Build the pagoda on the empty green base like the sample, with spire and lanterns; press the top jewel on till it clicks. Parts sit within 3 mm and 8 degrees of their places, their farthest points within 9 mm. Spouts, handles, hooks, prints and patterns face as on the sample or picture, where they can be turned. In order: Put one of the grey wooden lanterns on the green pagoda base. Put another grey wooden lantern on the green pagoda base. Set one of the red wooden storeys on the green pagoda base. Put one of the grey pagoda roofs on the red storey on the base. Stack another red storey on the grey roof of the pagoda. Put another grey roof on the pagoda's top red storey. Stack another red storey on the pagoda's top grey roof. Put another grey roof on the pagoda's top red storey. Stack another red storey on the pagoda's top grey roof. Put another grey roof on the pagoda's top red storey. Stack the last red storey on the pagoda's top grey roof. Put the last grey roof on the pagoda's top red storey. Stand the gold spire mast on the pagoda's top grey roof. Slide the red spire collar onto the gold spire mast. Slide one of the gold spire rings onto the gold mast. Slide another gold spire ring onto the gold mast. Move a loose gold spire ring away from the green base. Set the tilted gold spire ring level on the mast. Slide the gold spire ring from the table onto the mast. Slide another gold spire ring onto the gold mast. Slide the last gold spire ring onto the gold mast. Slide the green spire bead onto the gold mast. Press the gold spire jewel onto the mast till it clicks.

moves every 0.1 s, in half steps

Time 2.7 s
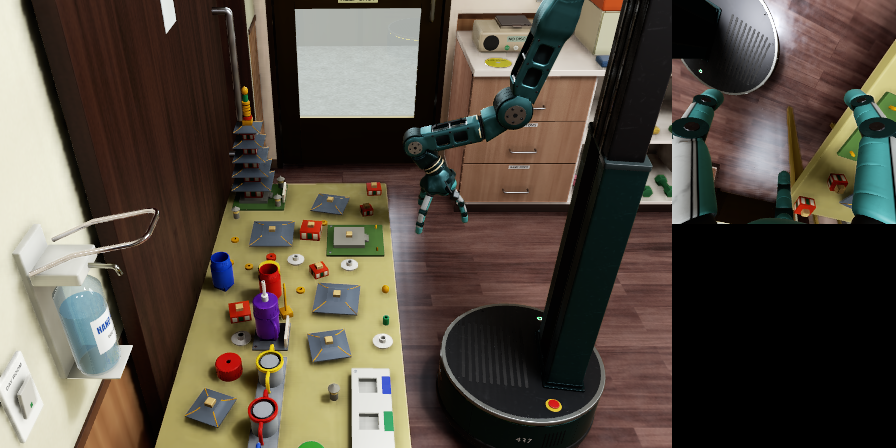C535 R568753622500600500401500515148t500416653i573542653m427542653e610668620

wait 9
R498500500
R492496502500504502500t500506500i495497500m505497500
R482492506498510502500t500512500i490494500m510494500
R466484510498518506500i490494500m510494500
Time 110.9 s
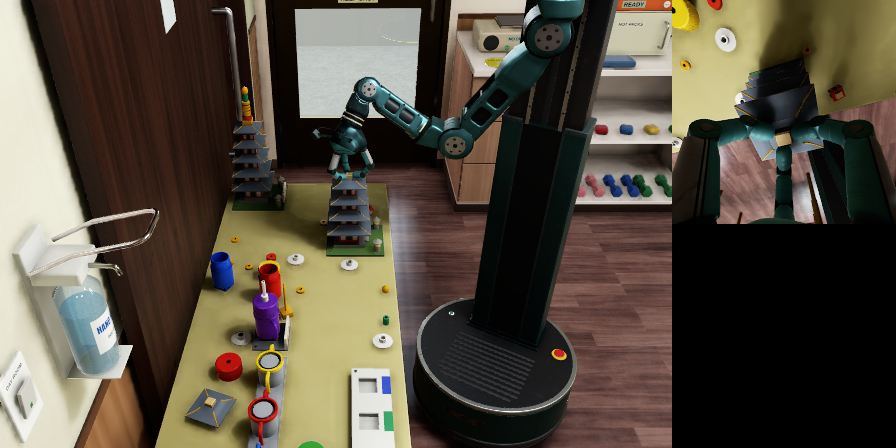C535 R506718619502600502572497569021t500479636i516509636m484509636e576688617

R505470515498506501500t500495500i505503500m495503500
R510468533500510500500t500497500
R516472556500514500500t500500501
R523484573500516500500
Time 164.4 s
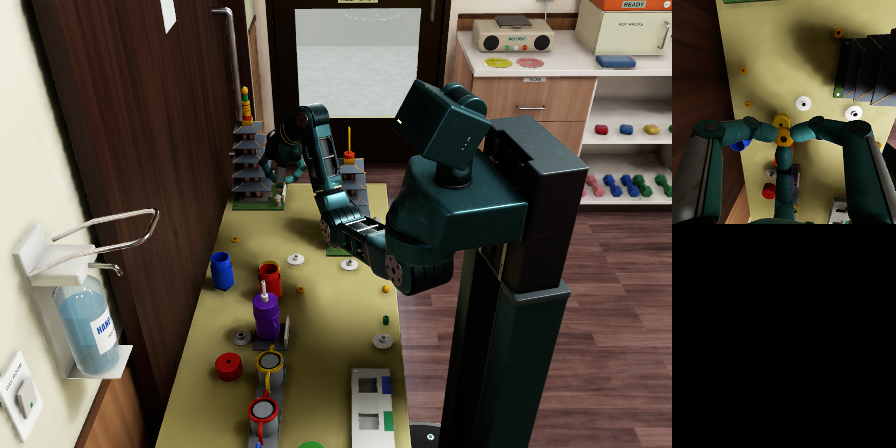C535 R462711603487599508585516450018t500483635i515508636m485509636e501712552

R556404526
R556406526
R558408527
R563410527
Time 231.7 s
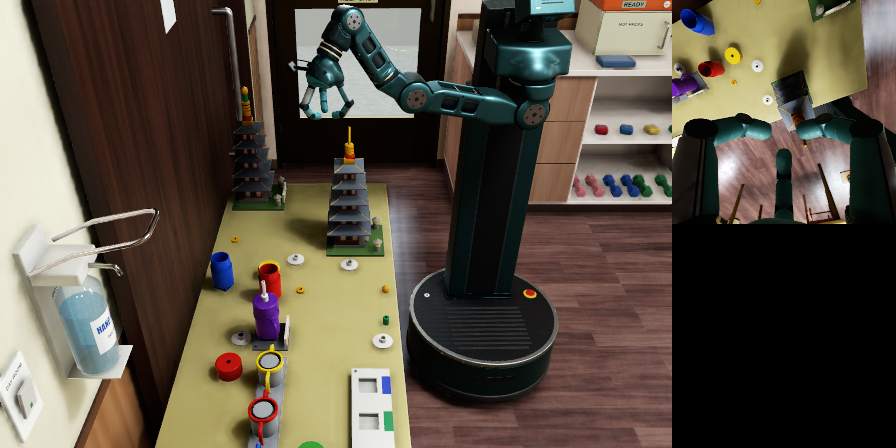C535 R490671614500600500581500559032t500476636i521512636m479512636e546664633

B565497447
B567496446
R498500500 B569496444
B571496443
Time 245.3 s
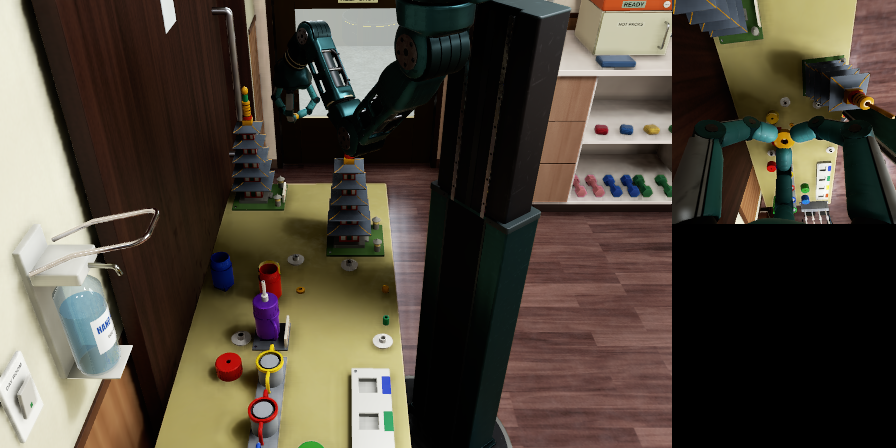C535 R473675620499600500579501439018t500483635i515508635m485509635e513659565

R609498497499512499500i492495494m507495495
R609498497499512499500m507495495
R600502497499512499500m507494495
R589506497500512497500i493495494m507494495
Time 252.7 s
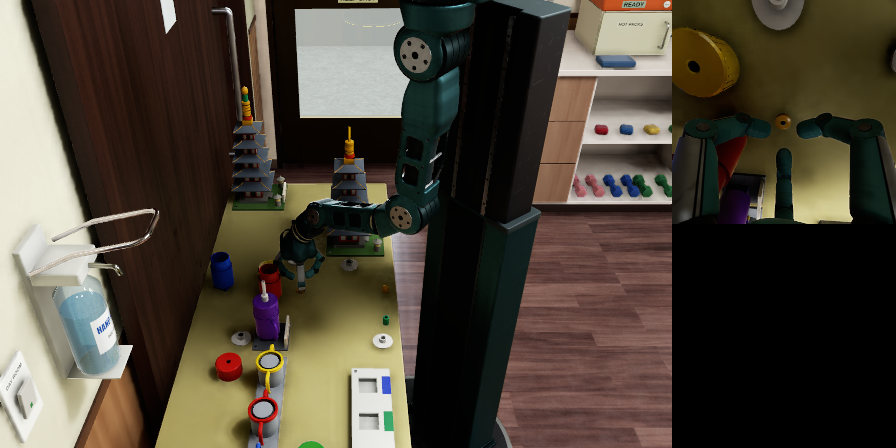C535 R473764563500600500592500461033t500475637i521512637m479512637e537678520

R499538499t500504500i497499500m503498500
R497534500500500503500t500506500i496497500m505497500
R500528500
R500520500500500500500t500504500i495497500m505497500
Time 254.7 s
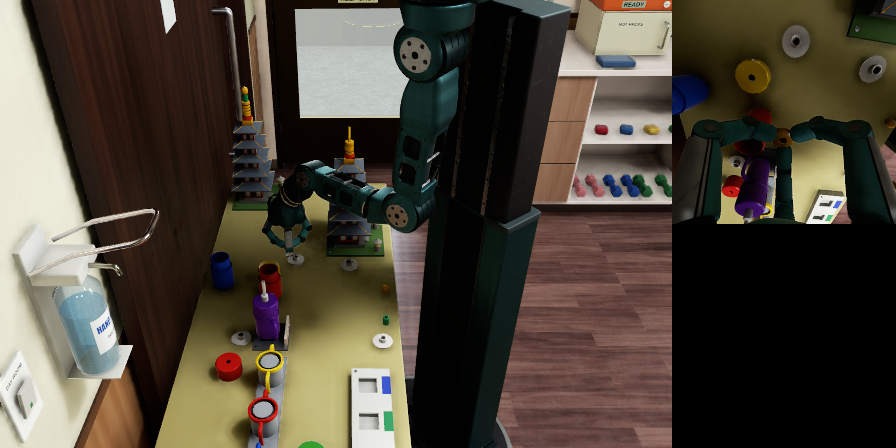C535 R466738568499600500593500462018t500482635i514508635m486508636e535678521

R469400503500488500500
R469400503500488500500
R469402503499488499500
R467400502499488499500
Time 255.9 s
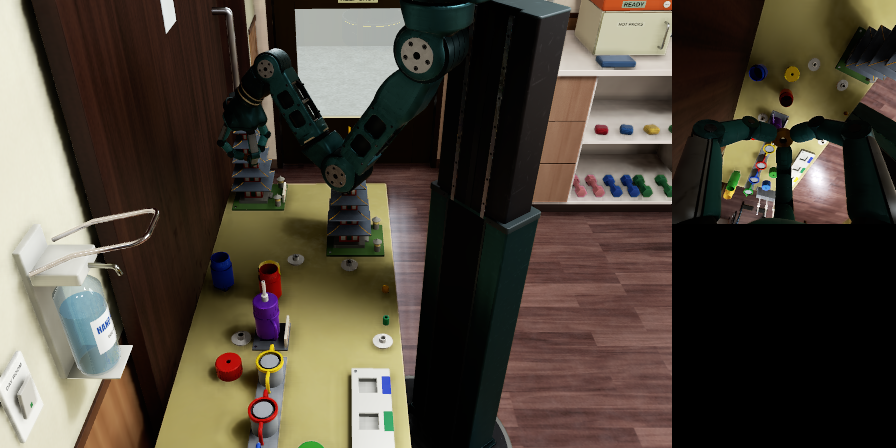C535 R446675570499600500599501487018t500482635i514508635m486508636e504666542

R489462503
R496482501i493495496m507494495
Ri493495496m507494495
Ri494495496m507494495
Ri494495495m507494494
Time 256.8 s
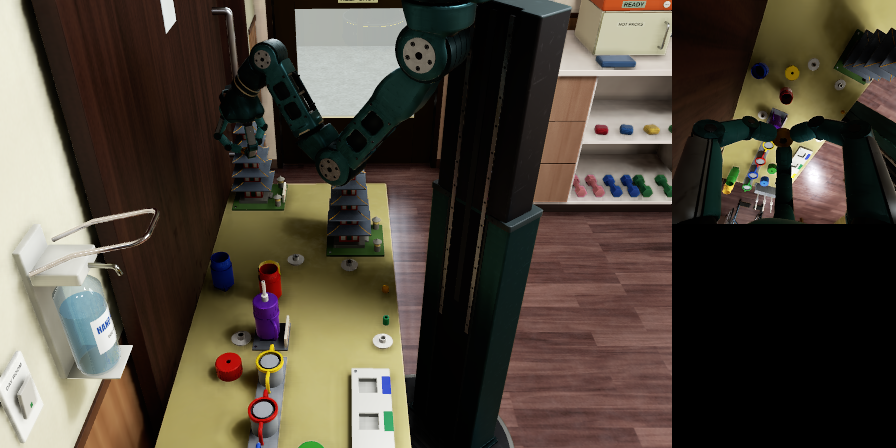C535 R446672569500600500599500489017t500482636i514508636m486508636e502663545

Ri494495496m507494495 B459501485
Ri494495496m507494495 B449502482
Ri494494496m507494495 B442502482
Ri494494495m507494494 B438503484
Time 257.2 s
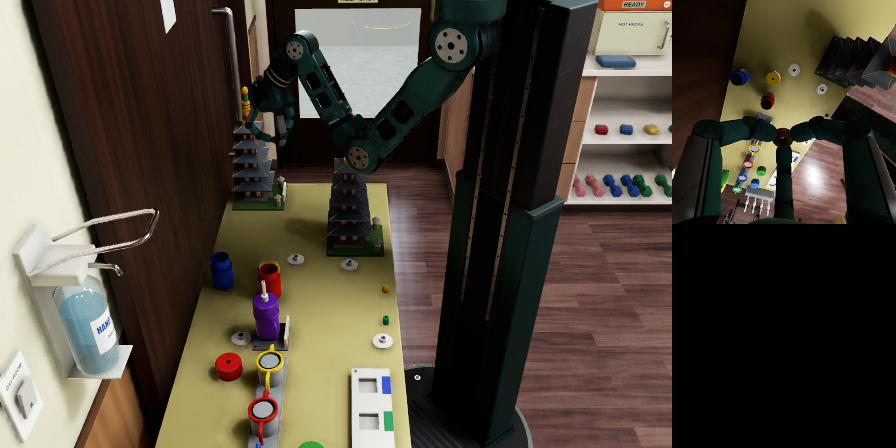C535 R465672585500600500599500487017t500482636i514508636m486508636e519663558

Ri494494495m507494494 B435503486
Ri494494495m507494494 B436503489
Ri494494496m507494495 B438503491
Ri494494496m507494495 B443503492
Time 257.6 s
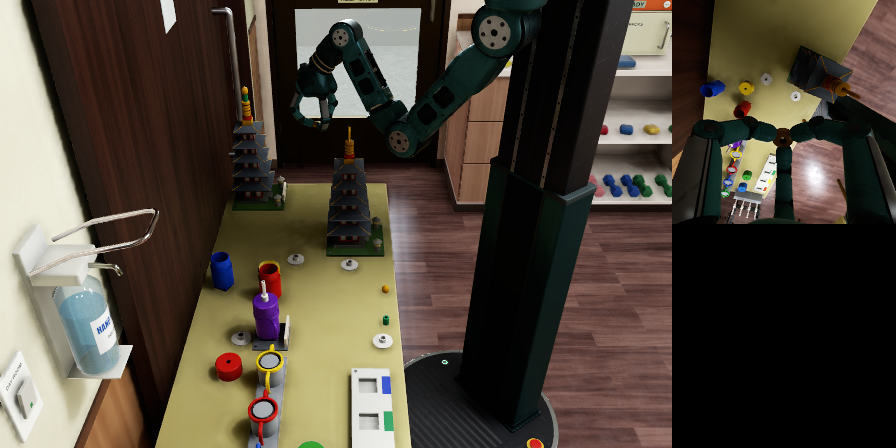C535 R489672605500600500599500484017t500482636i514508636m486508636e542663576

Ri494494496m507494495 B450502495
Ri494494495m507494494 B460502498
Ri494494495m507494494 B470502499
Ri494494495m507494494 B482502500
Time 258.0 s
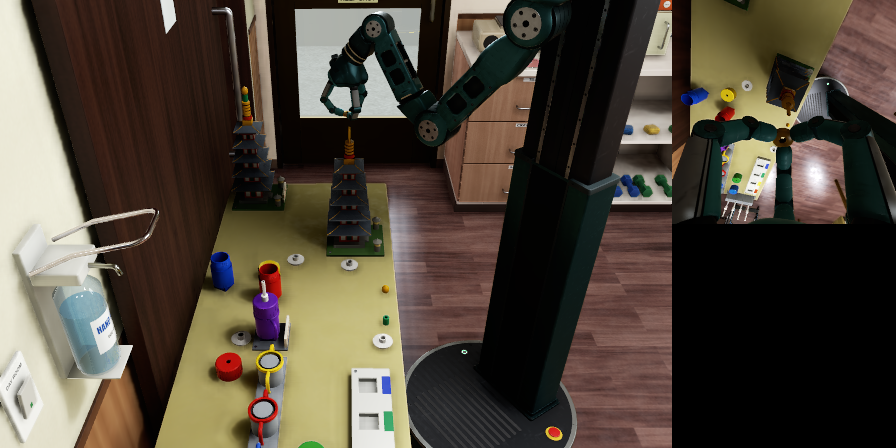C535 R505672616500600499598500482017t500482636i514508636m486508636e558663587

Ri494494495m507493494
Ri494494495m507493494
Ri494494495m507493494
Ri494494495m507493494
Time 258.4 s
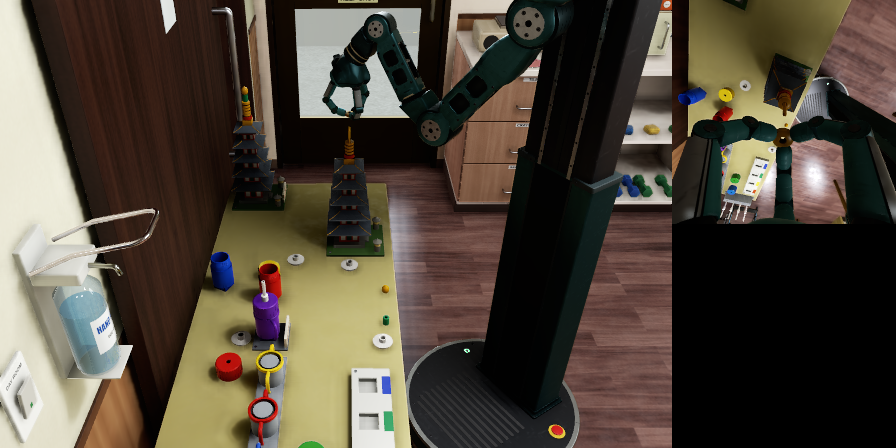C535 R506672616500600500598500483017t500482636i514508636m486508636e559663588

Ri494494495m507493494
Ri494494495m507493494
Ri494494495m507493494
Ri494494495m507493494
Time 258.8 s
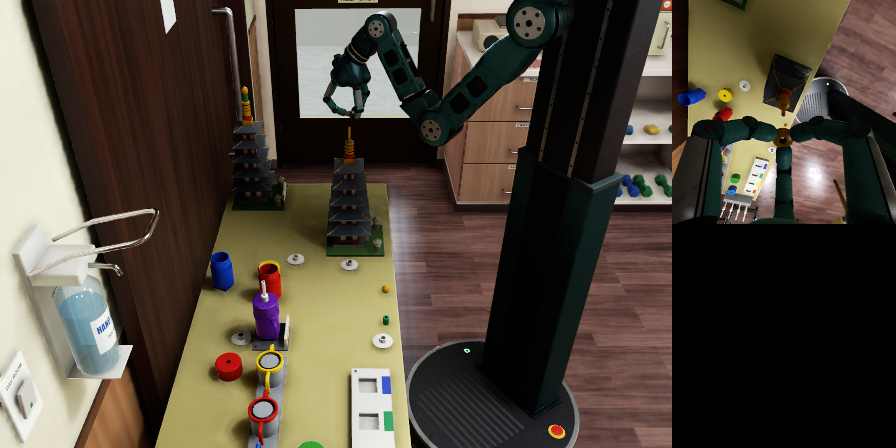C535 R507672617500600499598500482017t500482636i514508636m486508636e559663588

Ri494494495m507493494
Ri494494495m507493494
R500502503i494494495m506493494 B500500500
R499506507500496500500i494494495m506493494
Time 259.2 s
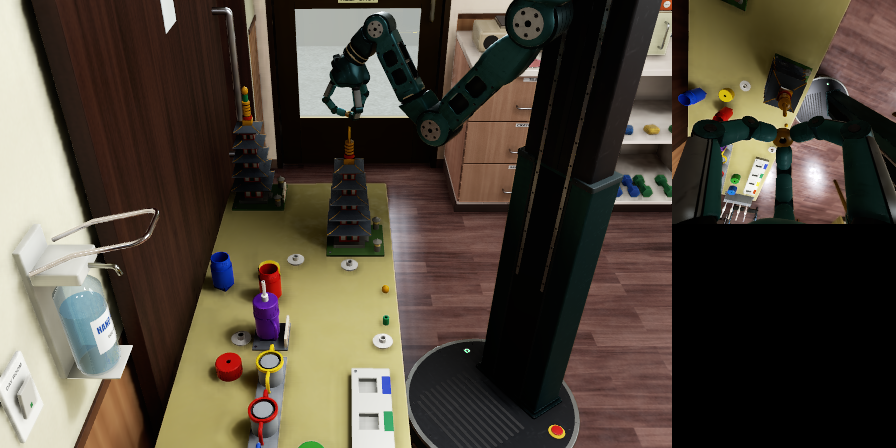C535 R506672617500600500598500482017t500482636i514508636m486508636e559663588

R496514510500494500500i494494495m506493494
R496522507i494494495m506493494
R497526503500498500500i494494496m506493495
R500516500502498501500i494494496m506493495
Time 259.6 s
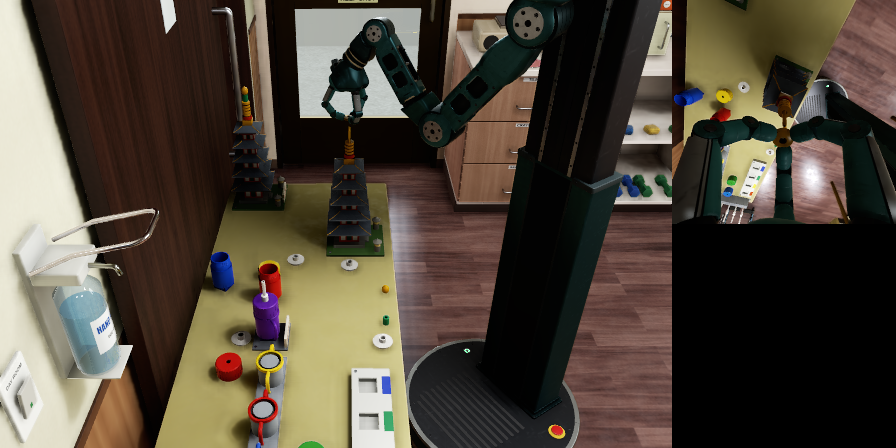C535 R506676619500600499599500485017t500482636i514508636m486508636e561664587

Ri494494495m506493495
Ri494494495m506493495
Ri494494495m506493495
R500502500i494494495m506493494
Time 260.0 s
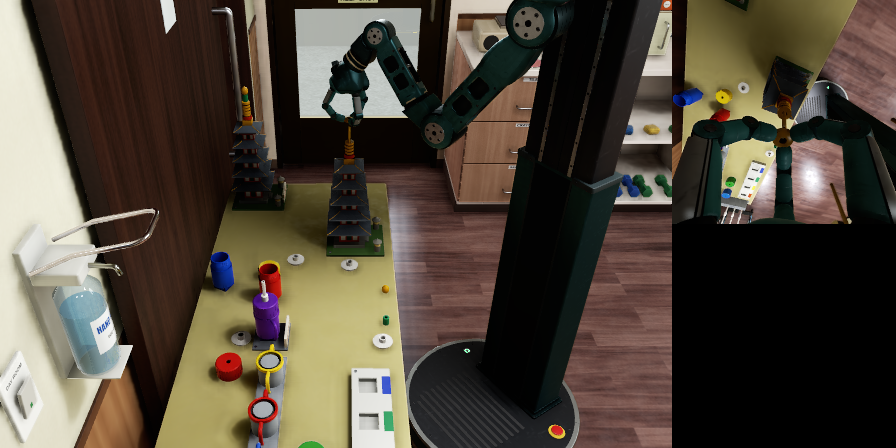C535 R506677619500600500599500486017t500482636i514508636m486508636e561665587

R500510500i494494495m506493494
R503516500i494494495m506493495
R503518500i494494495m506493495
R502518501i494494495m506493495
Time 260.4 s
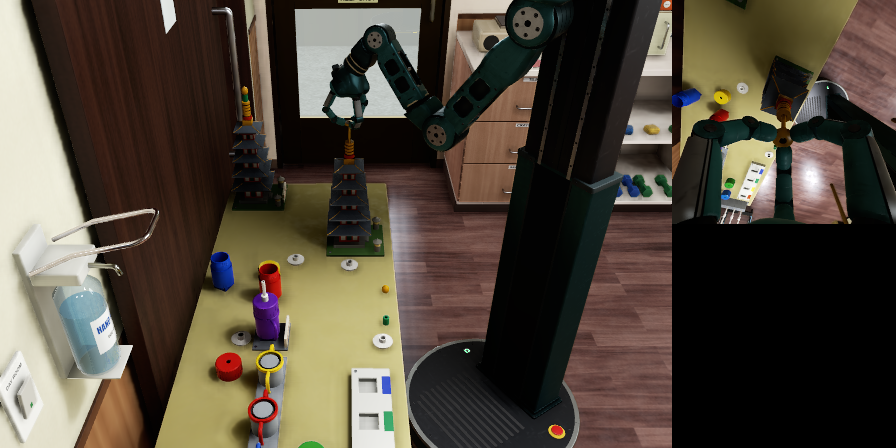C535 R506680619500600500599500486017t500482636i514508636m486508636e563666586

R500518500i494494495m506493495
R500520500i494494495m506493495
R500528500i494494495m506493495
R500534500i494494495m506493495
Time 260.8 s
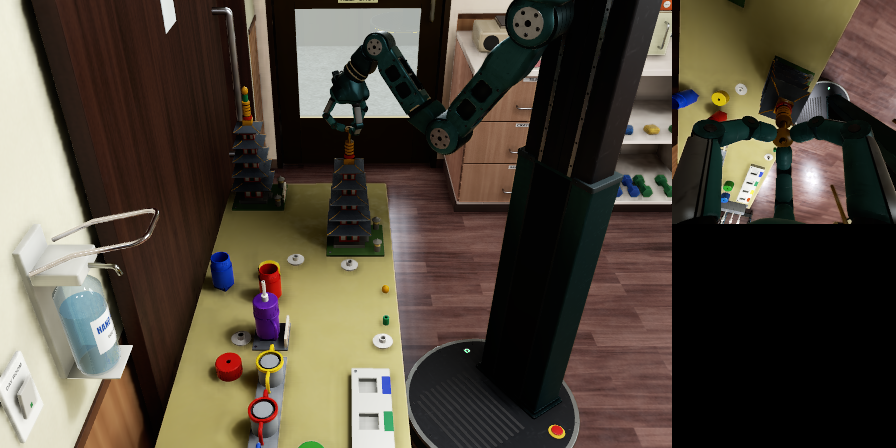C535 R506685619500600500599500486017t500482636i514508636m486508636e565668584

R501532498i494494495m506493495
R501526498i494494495m506493495
R500520500i494494495m506493495
R500514500i494494495m506493495
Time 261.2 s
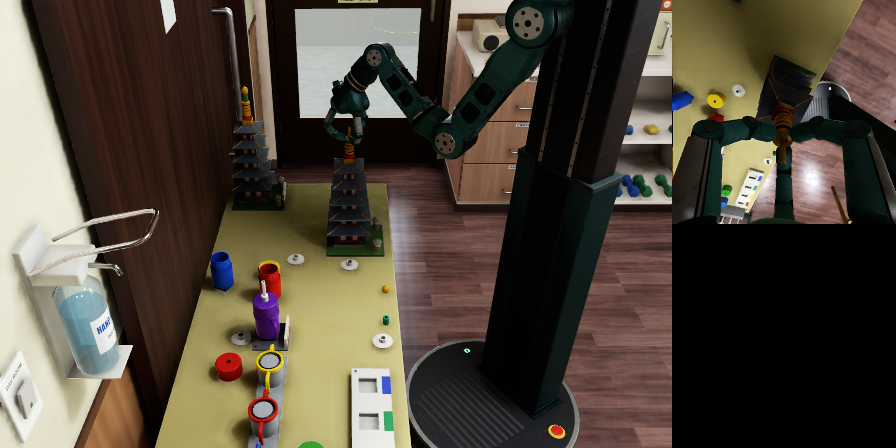C535 R506691619500600500599500486017t500482636i514508636m486508636e568669583

Ri494494495m506493495
R500502500i495494496m506493495
Ri495494496m506493495
Ri495494496m506493495
Ri495494496m506493495
Ri495494496m506493495
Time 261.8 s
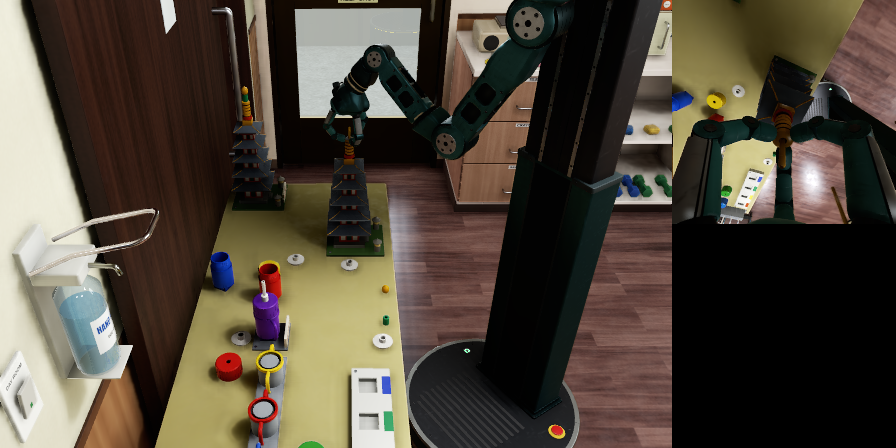C535 R506691619500600500599500486017t500482635i514508636m486508636e568669582

Ri495494496m506493495
Ri495494496m506493495
Ri495494496m506493495
Ri495494496m506493495
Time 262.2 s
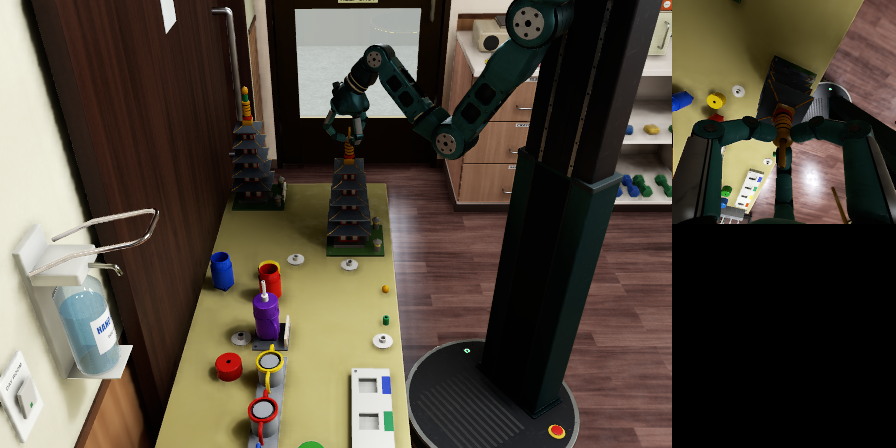C535 R506691619500600500599500486017t500482635i514508636m486508636e568669582

Ri495494496m506493495
Ri495494496m506493495
Ri495494496m506493495
Ri495494496m506493495
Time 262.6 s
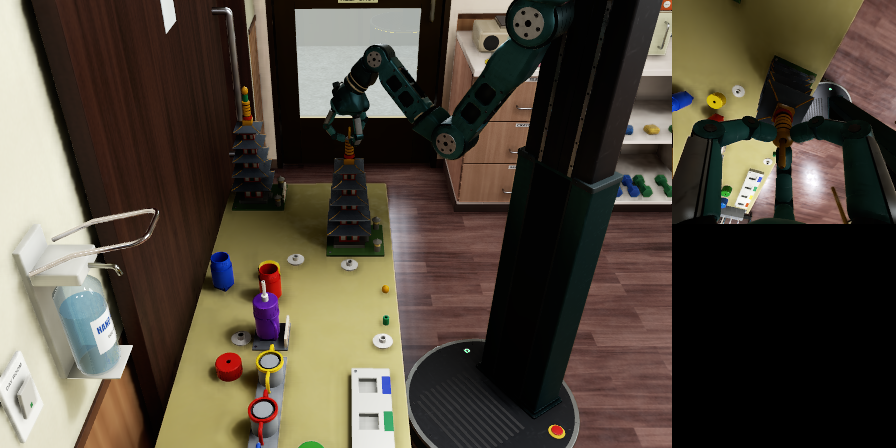C535 R506691619500600500599500486017t500482635i514508636m486508636e568669582

Ri495494496m506493495
Ri495494496m506492495
Ri495493496m506492495
Ri495493496m506492495
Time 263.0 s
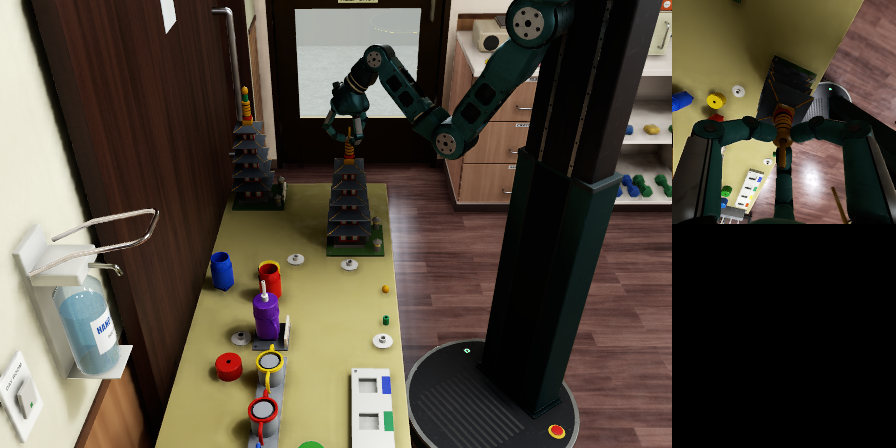C535 R506691619500600500599500486017t500482635i514508636m486508636e568669582

Rt500504498i496495497m504494496
R500500500t500501499i499498499m502498499
R498498499t500499500i501500500m499500500
Rt500499500i501501500m499501500
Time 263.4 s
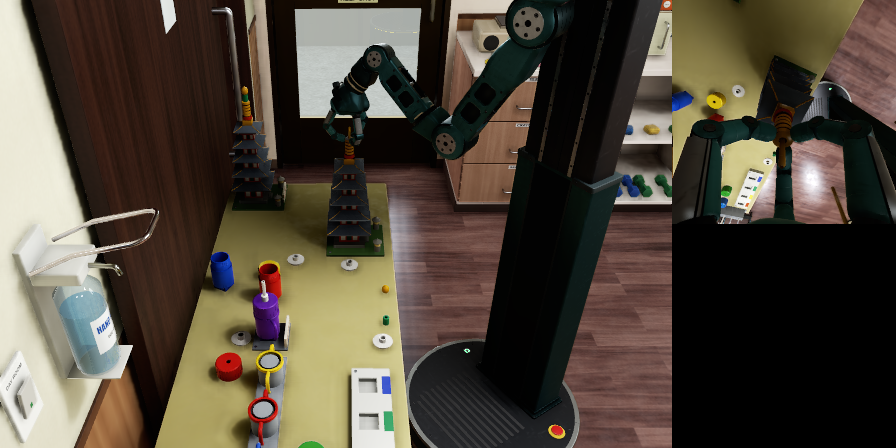C535 R506691619500600500599500486019t500481636i515509636m486508636e568669582

R500496500t500498500i502501500m498501500
R500484500t500498500i502501500m498501500
R500468500t500494500i505503500m495503500
R501452498t500496500m495503500
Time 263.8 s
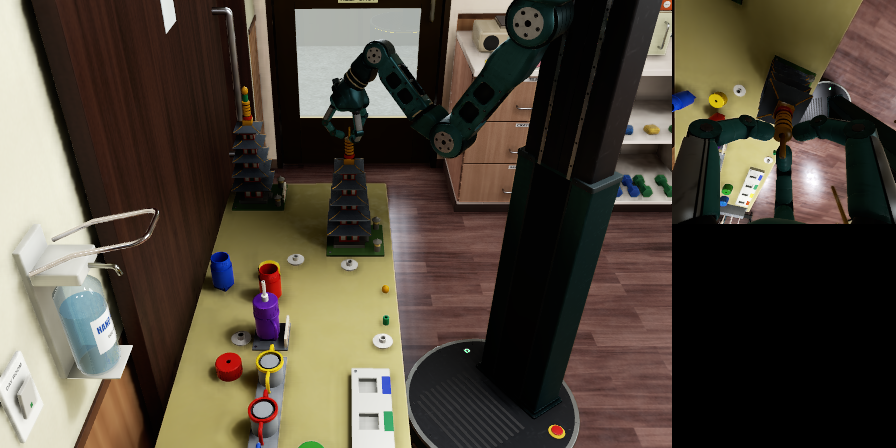C535 R506688619499600500599501486024t500478636i517510636m483510636e566668583

R502442494
R507444477498498499500
R512458455498496499500t500502501
R519484432500492500500t500504500i497498499m503498499
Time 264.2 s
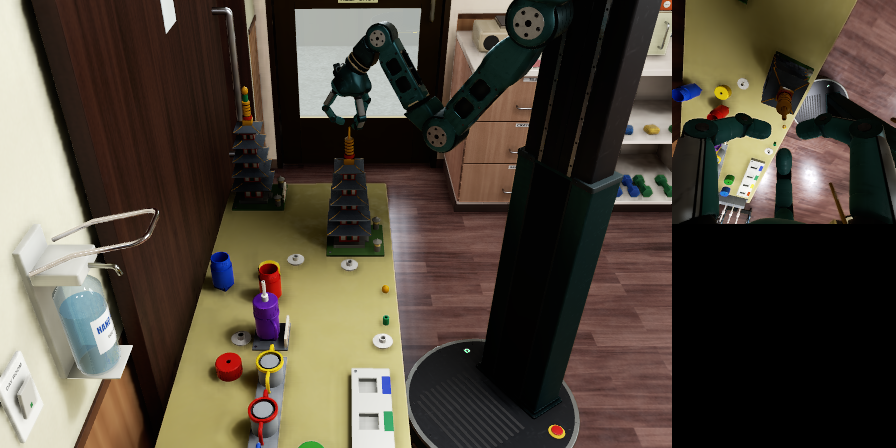C535 R507676614500600500599500487032t500476636i521512636m479512636e563666585

R524510415501486498500t500502501i499499501m501499501
R523538409500482497500t500502499i498499499m502499499
R522560410498480499500t500499500i500500501m500500501
R521572418499478502500
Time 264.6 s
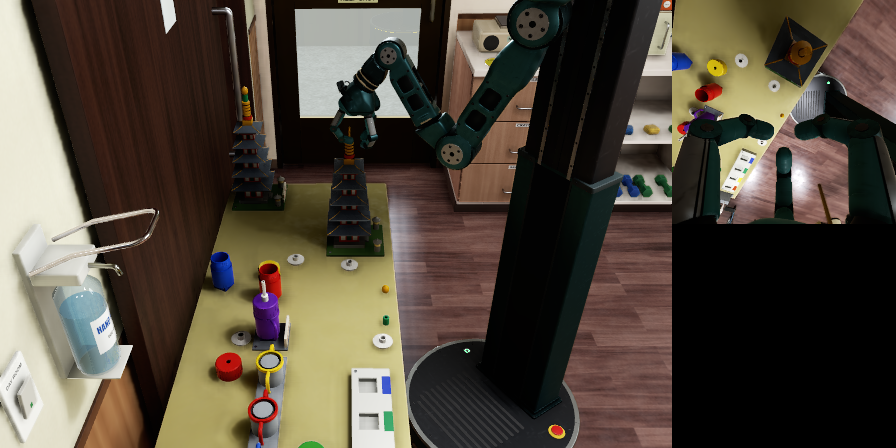C535 R512683595500600500600500500027t500479636i519511636m481511636e571673573

R519576423499478502500
R516580427498480499500
R516584427498480499500
R516584429499482502500
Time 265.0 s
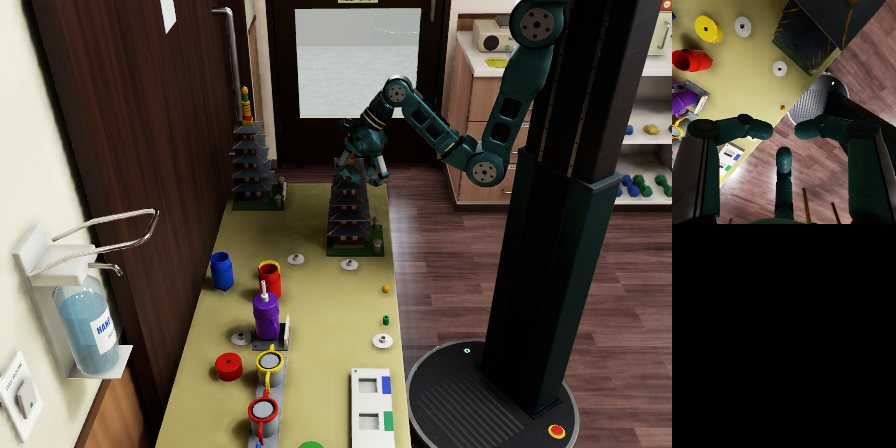C535 R516698581501600500599499513028t500478636i519511637m481511637e586677563

R516584429499482502500
R518584431499482502500
R518584431500484500500
R516584429500486500500
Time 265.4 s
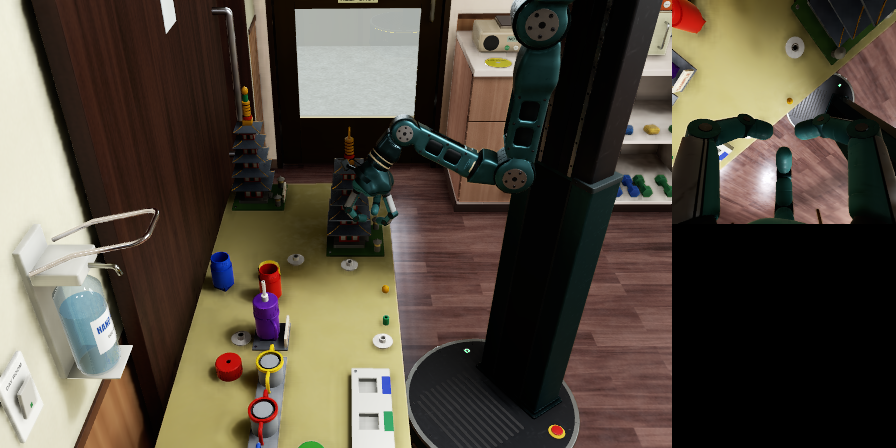C535 R520719563501600500596499528028t500477636i519511637m481511637e599678559

R517584428499486502500
R519584429499486502500
R519582429499488502500
R518582431499490502500
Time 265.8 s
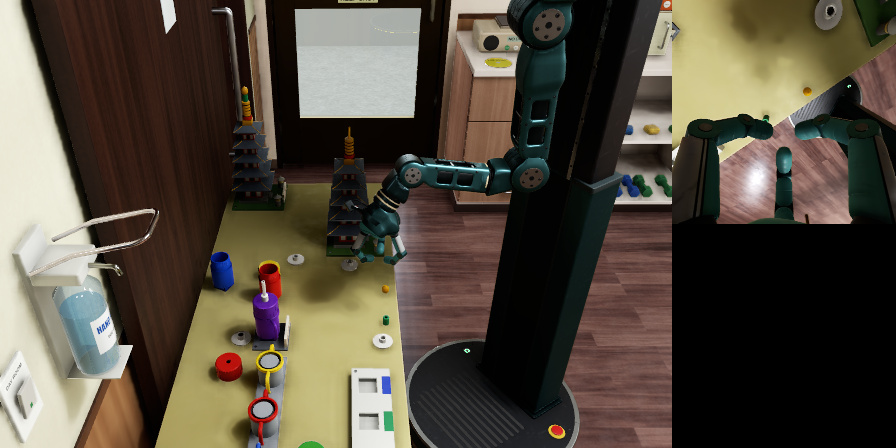C535 R524737548500600501593499538028t500477636i519511637m481511637e605678560

R519584432499490502500
R515582439499488502500
R512576450497488500500
R509558468497490500500
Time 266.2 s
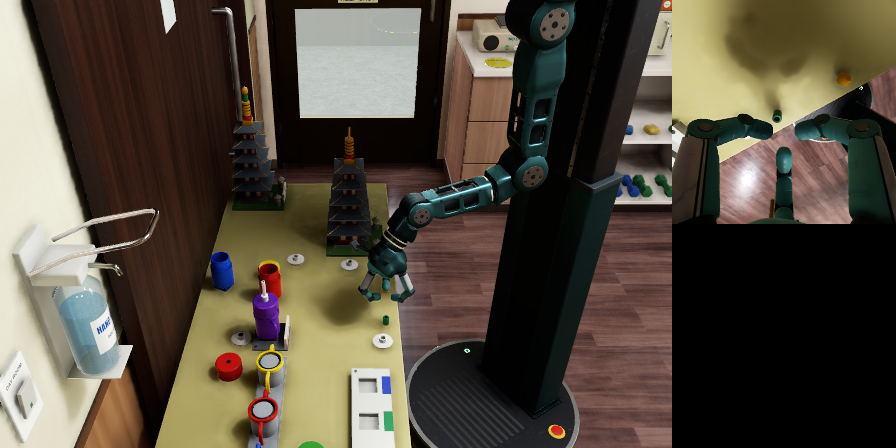C535 R527755535500600500589500545028t500477636i519511637m481511637e603678561

R504538483499492502500
R502520494
R500506500500498500500
hold
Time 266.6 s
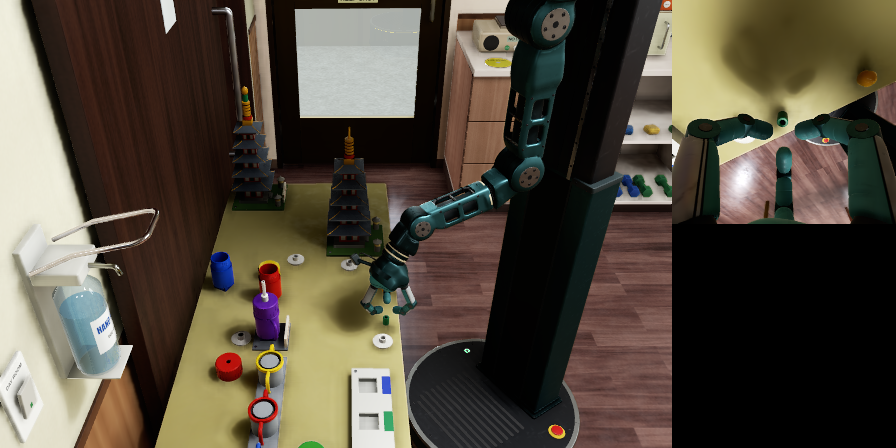C535 R528761533500600500587500549028t500477636i519511637m481511637e602678560

hold
R498510499
R497522497
R497532497
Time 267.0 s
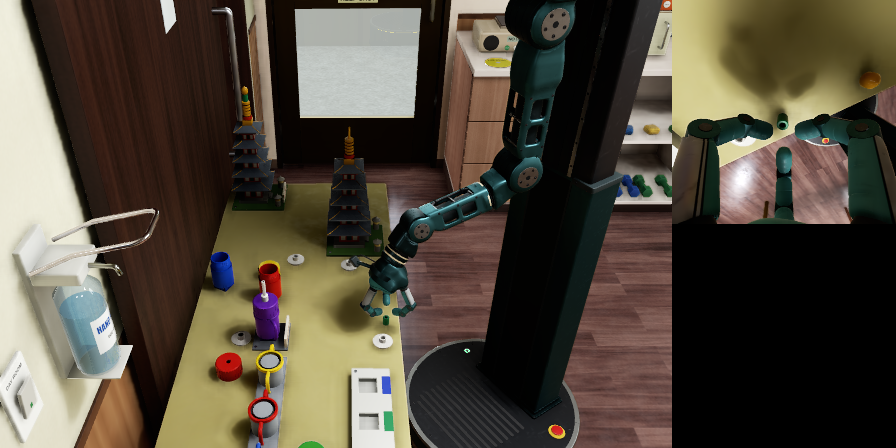C535 R527763533500600500587500549028t500477636i519511637m481511637e600678560

R498536499498500499500t500503500i497499500m502499500
R500534500t500505500i496497500m504497500
R500526500
R500520500t500504500i495497500m504497500
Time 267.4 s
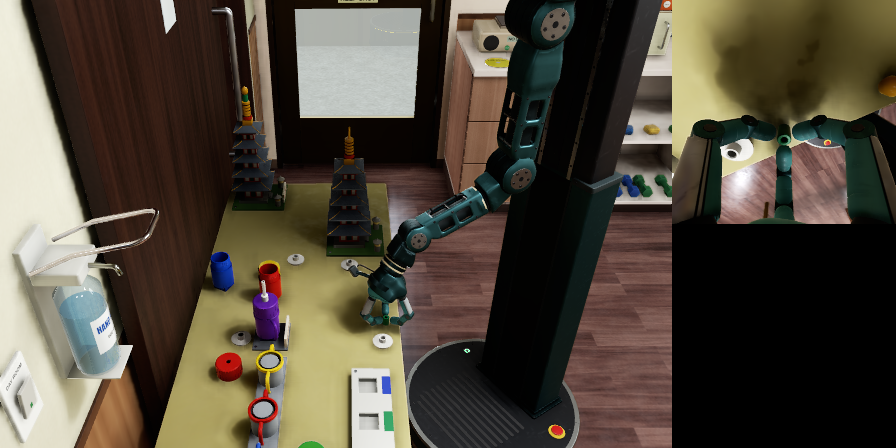C535 R527770532501600500587499549021t500482636i516509637m484510637e596678559

R498514499t500503500i495497500m504497500
Rt500503500m504497500
Rt500504500i495497500m505497500
Rt500499500i499499499m501500499
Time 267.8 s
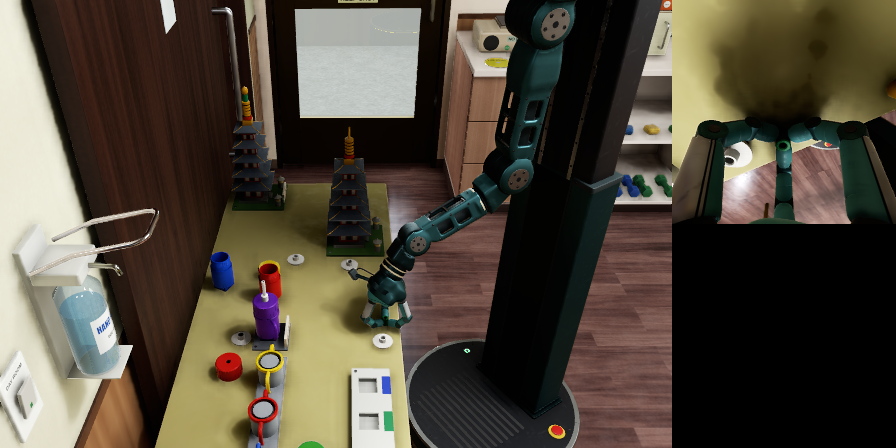C535 R527772532501600500587500549013t500485637i512507637m487507637e595678558

Rt500502498i496498496m504498496
Rt500504496i492496493m507496493
R500498500t500507495i491495493m509495493
R500486500m508495495
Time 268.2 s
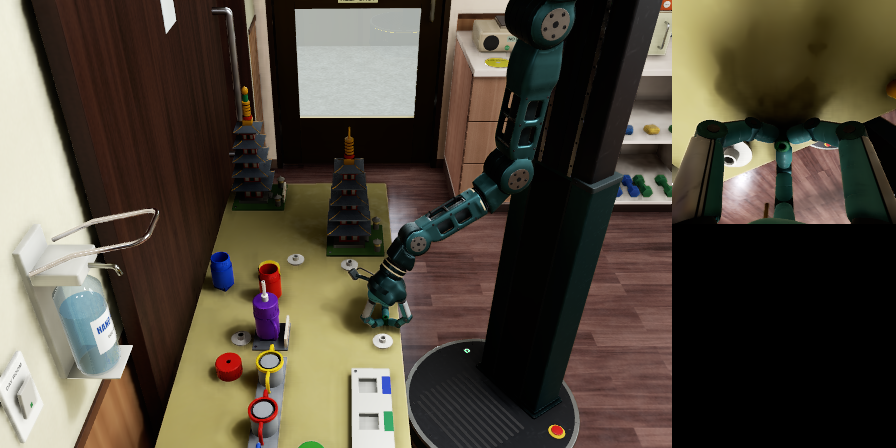C535 R527771532501600500587500549011t500485635i511506635m488507635e595678558

R499472504i492495495
R494450519500502500500
R488432535500506500500
R484422552500510500500
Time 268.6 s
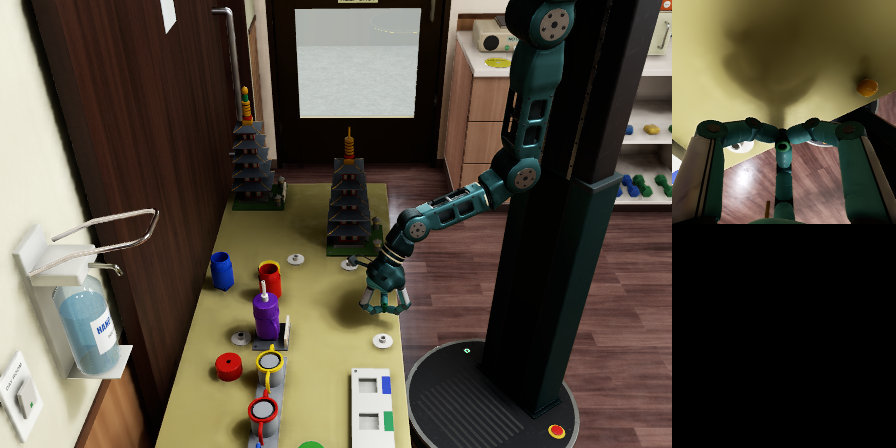C535 R526761536500600499588500547011t500485635i511506636m488507636e600678560

R482418561500510500500
R479416564500512500500
R478418565501512498500
R478418565503512500500
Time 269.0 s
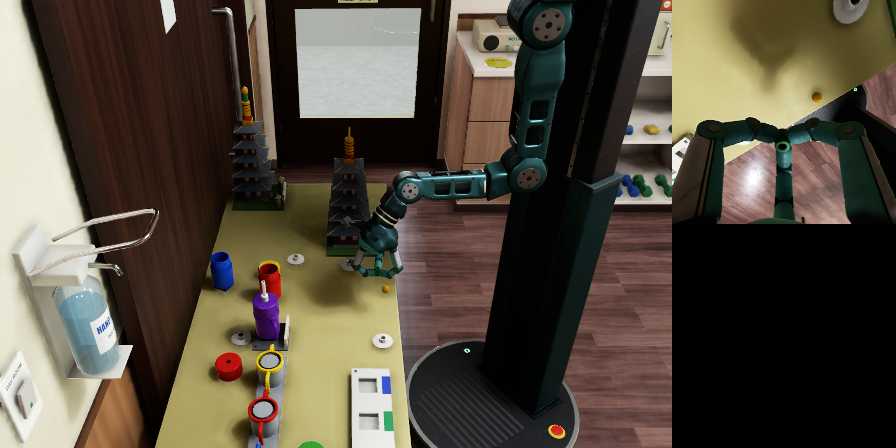C535 R522743550500600499592500539011t500485635i511506636m488507636e603678559

R478416563503514500500
R479416561501514498500
R480414562500514500500
R480414562500514500500
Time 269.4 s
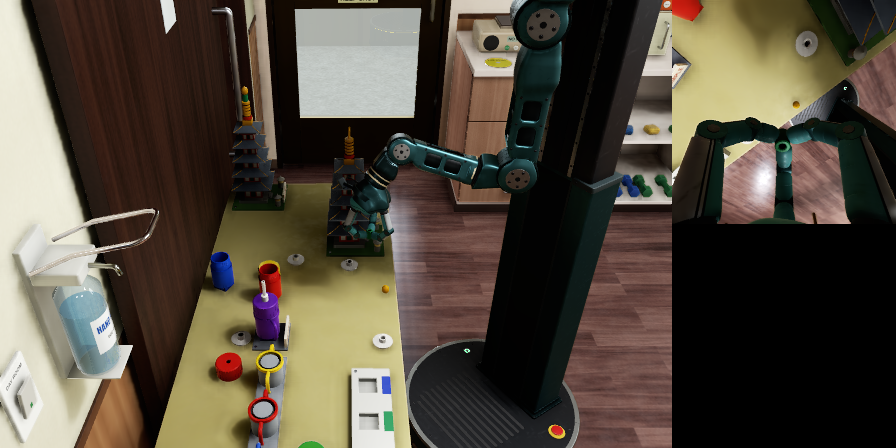C535 R517725563500600499595501530011t500485635i511506636m488507636e599678559

R480414560501514498500
R482412558501514498500
R483412559501514498500
R482414561501514498500
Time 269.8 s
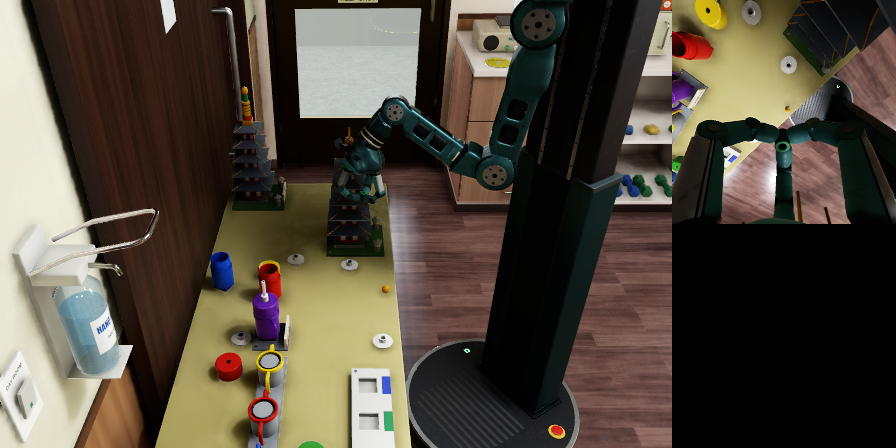C535 R514706576500600499598501519011t500485635i511506636m488507636e587678562

R482414561501514498500
R483414562501514498500
R483416565500514500500
R484420568500514500500
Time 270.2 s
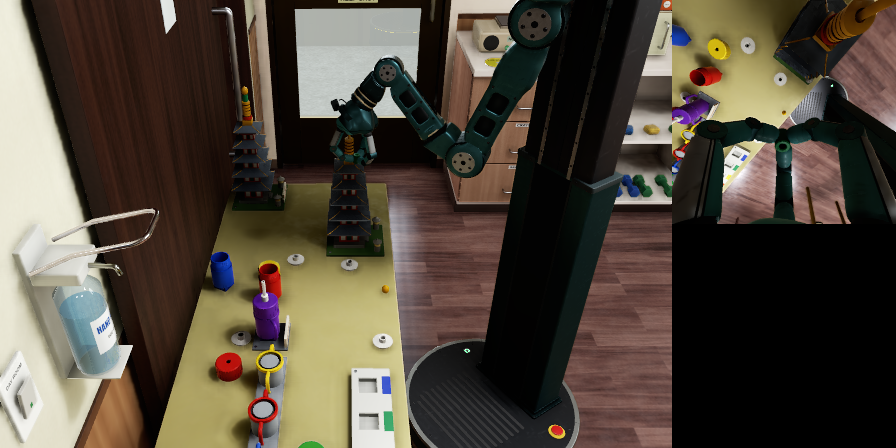C535 R510687590500600500600500509011t500485635i511506636m488507636e572673571

R484422571501514498500i492494494m507495495
R483432578501512498500i493494494m507494495
R485448585500510500500i493494494m507494495
R488476582500506500500i493494494m507494495
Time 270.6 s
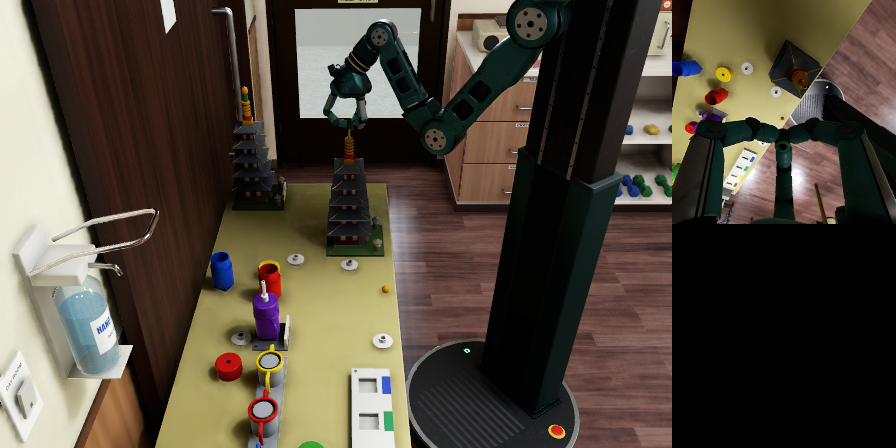C535 R506672607500600500600500500011t500485635i511506636m488507636e560665584

R492502570i493494494m507494495
R496518547i493494494m507494495
R498524524i493494494m507494494
R499516507i493494494m507494494
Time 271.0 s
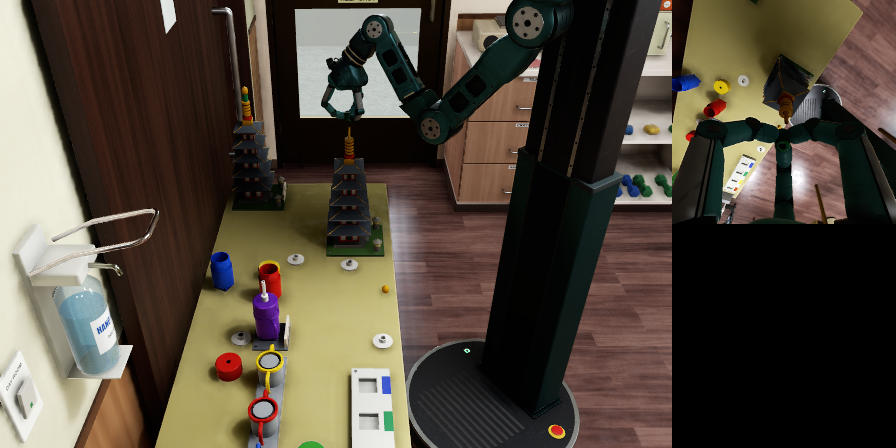C535 R505674618500600499600500499011t500485635i511506636m488507636e560663589

R500506500i493494494m507494494
Ri493494494m507494495
Ri493494494m507494495
R502500501i493494494m507494495
